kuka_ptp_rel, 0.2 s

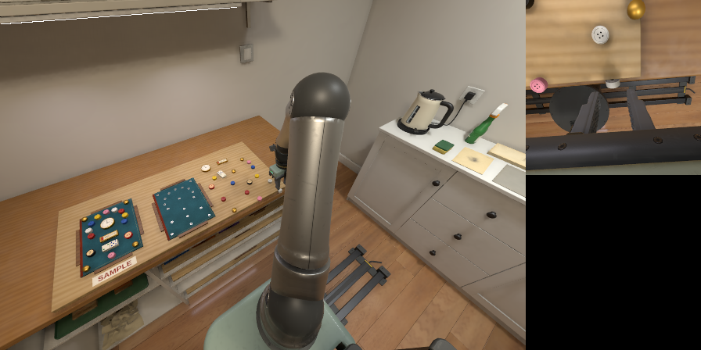R joints 43 30 8 113 -7 38 -30, 421 -277 60, 0 0 -100, 0 -100 0, 33. Torso joints 487. Base. Camera 0 105 700, 58 -39 -72, -56 -83 0

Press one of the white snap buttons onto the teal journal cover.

PTP_REL {A1 -0.12, A2 0.64, A3 -0.14, A4 0.12, A5 -0.14, A6 -0.75, A7 0.13}
